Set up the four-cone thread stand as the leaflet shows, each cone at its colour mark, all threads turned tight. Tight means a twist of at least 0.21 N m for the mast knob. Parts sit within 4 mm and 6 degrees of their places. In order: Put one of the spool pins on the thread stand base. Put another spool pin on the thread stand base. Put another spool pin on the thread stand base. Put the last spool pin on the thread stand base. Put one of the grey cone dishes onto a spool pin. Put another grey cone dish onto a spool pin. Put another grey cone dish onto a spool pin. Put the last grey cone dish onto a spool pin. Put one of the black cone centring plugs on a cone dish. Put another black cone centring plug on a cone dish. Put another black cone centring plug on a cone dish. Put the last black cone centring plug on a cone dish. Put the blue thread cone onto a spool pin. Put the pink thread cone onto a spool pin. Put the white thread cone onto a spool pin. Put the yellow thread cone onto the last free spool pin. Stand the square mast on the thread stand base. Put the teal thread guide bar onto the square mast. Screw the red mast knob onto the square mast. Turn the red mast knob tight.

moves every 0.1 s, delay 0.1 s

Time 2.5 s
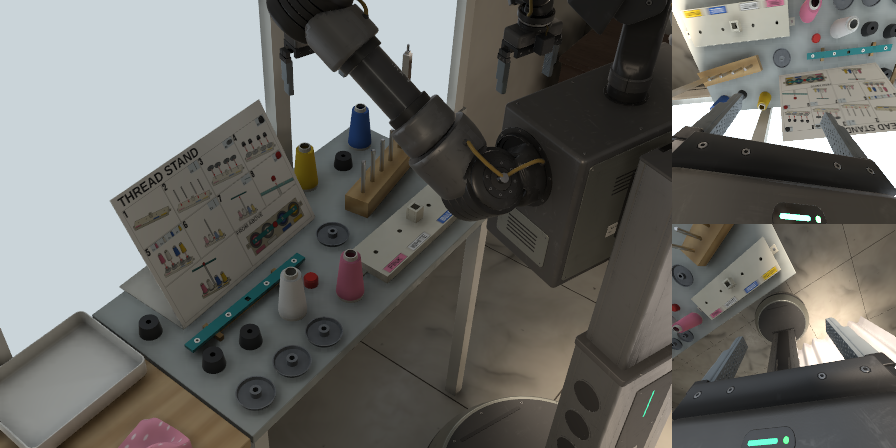C543 R596738611500600499585500552110e650651639 L492730598500600500415500448110e492652536

hold
B500500505
B500500518
L499500499 B500500536
B500500551
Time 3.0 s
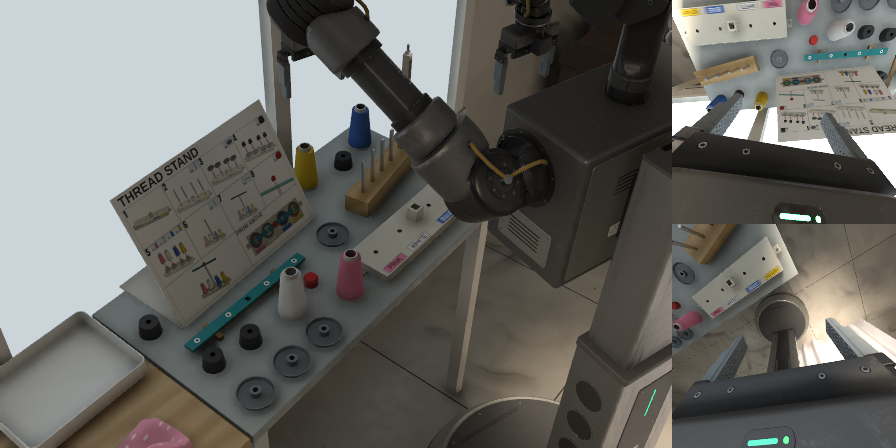C543 R593738611500600499583500555110e648651640 L490730594500600499417499445110e492652533

R497499498 L497500497 B500500562
L498500497 B500500565
B500500564
B500500557
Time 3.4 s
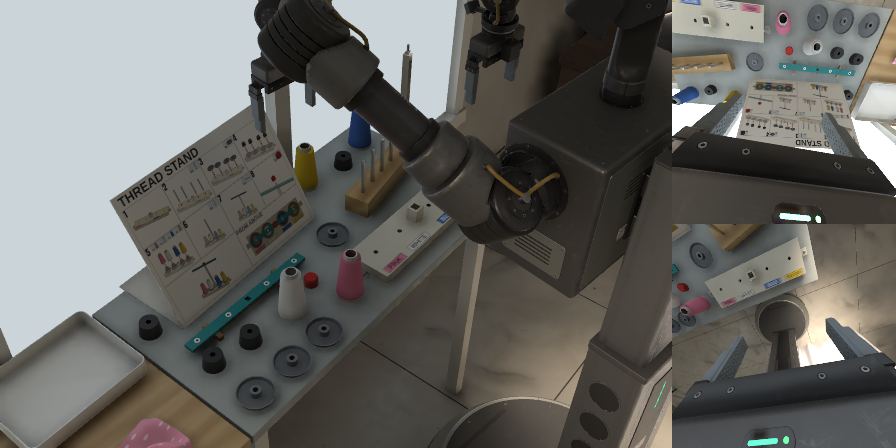C543 R576738603500600499572500570110e626651642 L477730567500600500428500430110e491652510

B500500546
B500500530
L501500502
R502501501 L501500503
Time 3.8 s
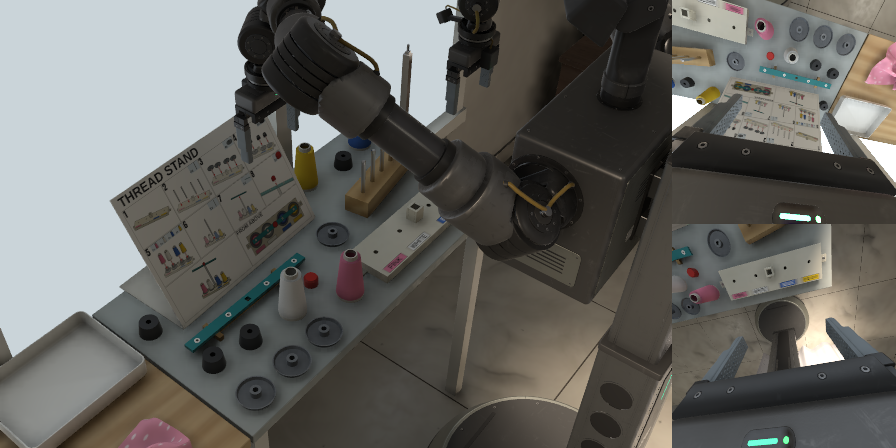C543 R566738597500600500563500578110e608651641 L473730549500600500437500422110e494652491

hold
hold
R500499500
hold
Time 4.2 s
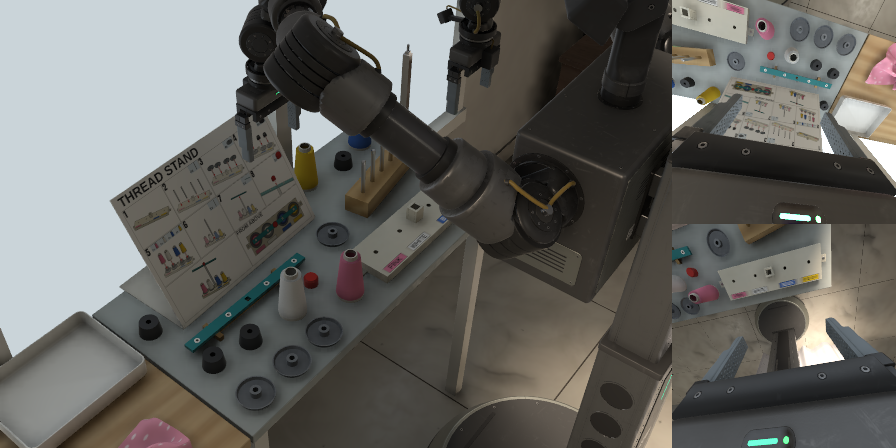C543 R567739597500600499563500578110e608652642 L473730551500600500437500422110e494652492

L500500499
hold
hold
R501502500 L500502500
